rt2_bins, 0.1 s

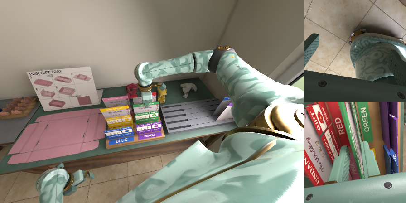R 451 -214 992, 0 0 -100, -93 37 0, 20. L 346 264 735, 0 0 -100, 0 -100 0, 110. Base. Head -32 48. Camera 113 -42 1435, 57 -35 -74, -53 -85 0

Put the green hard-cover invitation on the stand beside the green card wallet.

0 128 128 128 128 128 128 210 128 128 128 128 128 128 0 128 128 128 128 128
